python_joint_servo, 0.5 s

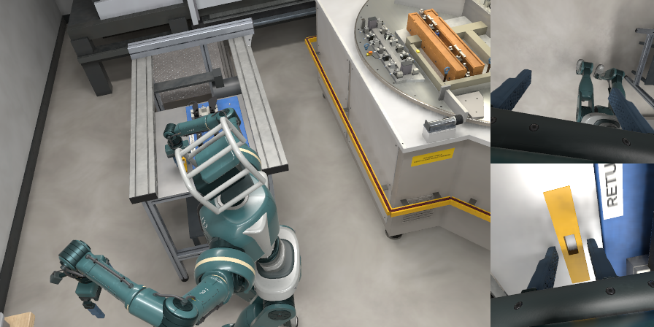R joints 44 77 -61 74 -95 73 71, 396 -574 14, -2 0 -100, -97 -23 2, 42. L joints -10 133 35 97 136 -101 29, 366 317 447, 0 0 -100, 0 -100 0, 110. Torso joints 384. Base. Camera -219 858 1560, 15 -67 -73, -99 -7 -14
right.servo_j([0.774, 1.345, -1.063, 1.285, -1.659, 1.280, 1.246])
right.gripper.move(0.042)
left.servo_j([-0.171, 2.329, 0.607, 1.691, 2.371, -1.757, 0.508])
left.gripper.move(0.110)
torso.move(0.384)
base.move(0.000, 0.000, 0.000)

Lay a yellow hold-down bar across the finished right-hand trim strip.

right.gripper.move(0.018)
